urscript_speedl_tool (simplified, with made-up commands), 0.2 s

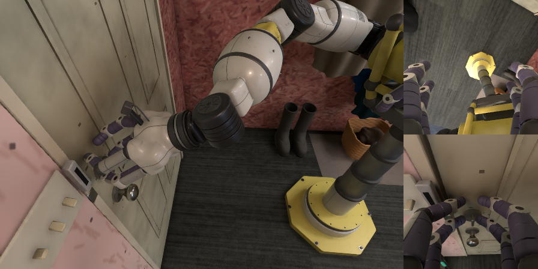R -275 460 346, -89 45 9, 10 0 99, 29, tips 28 -24 233, 29 30 233, -29 27 234, -29 -27 234. L 528 388 337, 0 100 0, -29 0 96, 202, tips 29 117 235, 29 -117 234, -29 -117 234, -29 117 234. Camera 1620, -2 74 67, 100 3 0

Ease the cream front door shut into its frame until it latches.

right: speedl(in_tool([-0.002, 0.000, -0.002, 0.00, 0.00, 0.00]), a=5)
right: rq_move(230)
right: set_thumb([0.000, 0.010, -0.005])
right: set_index([0.000, -0.015, -0.005])
right: set_middle([0.000, -0.015, -0.005])
right: set_ring([0.000, 0.015, -0.005])
left: speedl(in_tool([0.000, 0.000, 0.000, 0.00, 0.00, 0.00]), a=5)
left: rq_move(0)
left: set_thumb([0.000, 0.000, 0.000])
left: set_index([0.000, 0.000, 0.000])
left: set_middle([0.000, 0.000, 0.000])
left: set_ring([0.000, 0.000, 0.000])
